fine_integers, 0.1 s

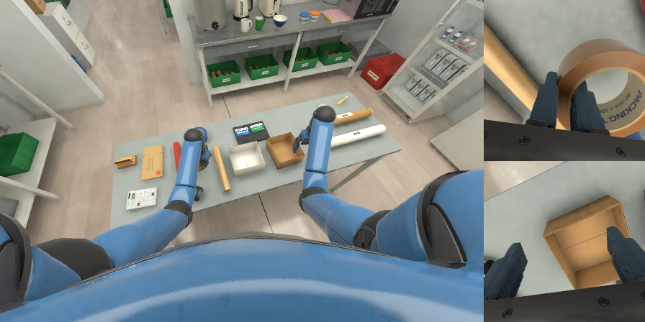R 530 -350 196, 0 0 -100, 0 100 0, 94. L 550 158 96, 0 0 -100, 50 86 0, 19. Base. Camera 97 -5 893, 49 -4 -87, -8 -100 0
52992,-34998,19586,0,-31402,5,9400,55049,15751,9594,8208,30288,23,1906,0,0,0

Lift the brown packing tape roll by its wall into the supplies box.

52918,-35022,19578,0,-31413,1,9400,55070,15742,13064,8223,30310,58,0,-54,-6,-1
